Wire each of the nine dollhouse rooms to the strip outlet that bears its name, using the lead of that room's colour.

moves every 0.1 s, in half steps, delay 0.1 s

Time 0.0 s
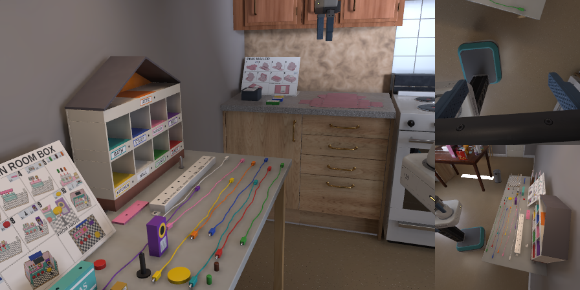C518 R593515588500600501502499600110e653462517

hold
B502500498
B508500492
B517500482
B525499470
R495502502 B532499459
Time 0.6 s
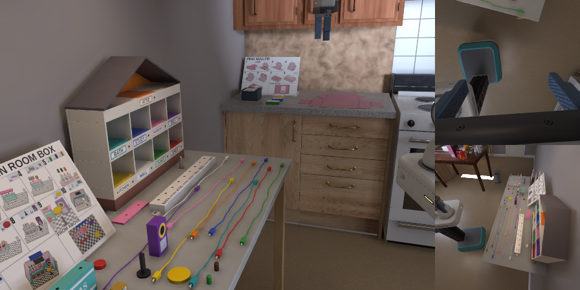C518 R590514590499600501504499600110e649462517

B539499449
R502500501 B545498441
R498502504 B548497435
B550497430
B551495427
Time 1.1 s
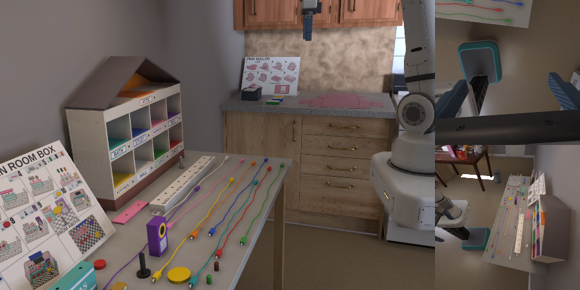C518 R581515604500600501517499599110e631462523

B551494428
B548494431
B543494438
B538492448
B531490464
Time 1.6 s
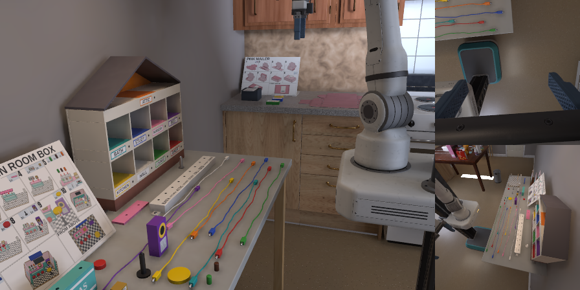C518 R579514622500600501537499593110e611462533

B523490478
R502498496 B515489493
R500498496
hold
hold
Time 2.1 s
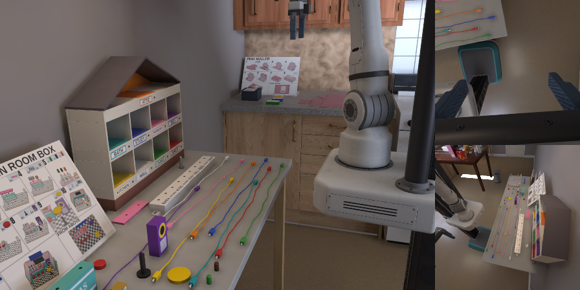C518 R578515629500600501544499590110e603462538

hold
hold
hold
hold
B500500500
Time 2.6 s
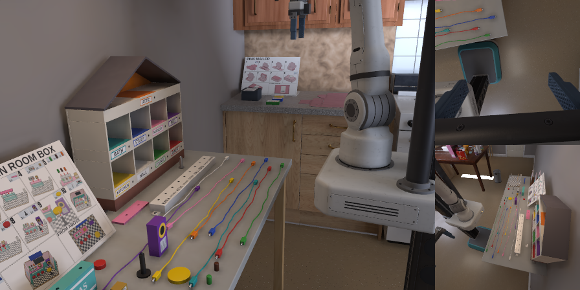C518 R579515628500600501544499590110e603462538

R500504500
R500512500e500512500
R500520500e500524500
R500528500e500534500
R500536500e500538500
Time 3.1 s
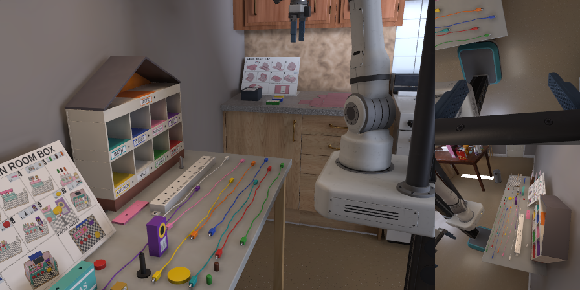C518 R579518628500600501544499590110e603464538

R500546500e500542500
R500554500e500544500
R500554500e500544500
R500546500e500544500
R500544500e500544500
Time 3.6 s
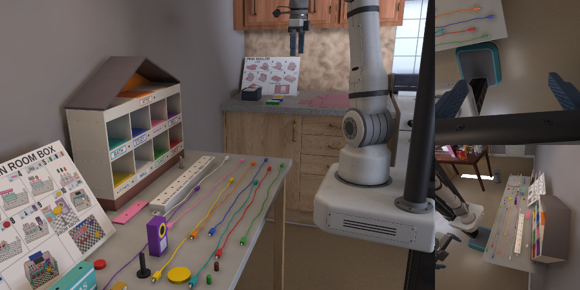C518 R579531628500600501544499590110e603475538

R500544500e500544500
R500542500e500544500
R500540500e500544500
R500544500e500544500
R500542500e500544500
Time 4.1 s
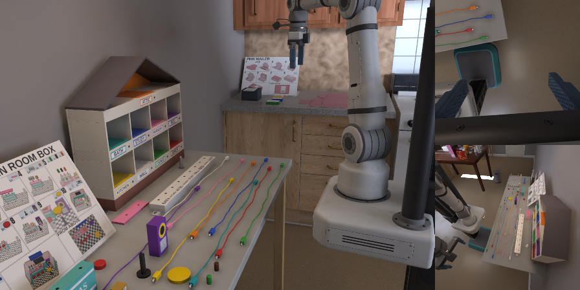C518 R579542628500600501544499590110e603487538

R500544500e500544500
R501544498e500544500
R501544498e500544500
R500542500e500544500
R500544500e500544500
